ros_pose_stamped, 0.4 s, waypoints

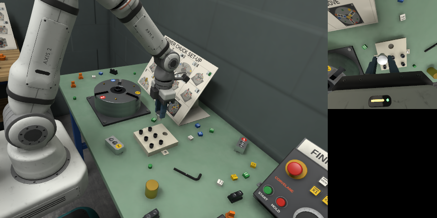R 488 -37 968, 1 -1 -100, -18 -98 1, 31. Base. Camera 29 -556 1474, 55 60 -58, 79 -61 12
pose: {position: {x: 0.4883, y: -0.0374, z: 0.9683}, orientation: {x: 0.996, y: -0.092, z: 0.003, w: 0.003}}
gripper: {position: 0.0308}
base: {forward: 0.0000, left: 0.0000, turn_left: 0.000}

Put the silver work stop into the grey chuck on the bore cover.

pose: {position: {x: 0.4574, y: 0.1036, z: 1.0165}, orientation: {x: 0.996, y: -0.091, z: 0.002, w: 0.001}}
gripper: {position: 0.0000}
base: {forward: -0.0001, left: 0.0000, turn_left: 0.000}
